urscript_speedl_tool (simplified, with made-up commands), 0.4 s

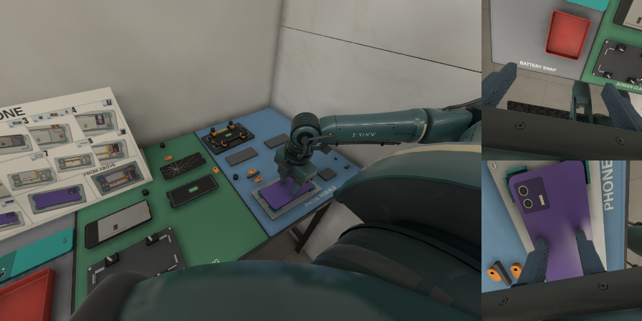R 145 447 339, 0 100 0, 52 0 -85, 35. L -449 208 25, 0 100 0, 85 0 53, 110. Base. Head -32 45. Camera 480, 0 70 71, 100 0 0

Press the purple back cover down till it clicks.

right: speedl(in_tool([0.000, 0.000, -0.021, 0.00, 0.00, 0.00]), a=5)
right: rq_move(173)
left: speedl(in_tool([0.000, 0.000, 0.000, 0.00, 0.00, 0.00]), a=5)
left: rq_move(0)
set_base([0.000, 0.000, 0.000])
set_head([0.00, 0.00])
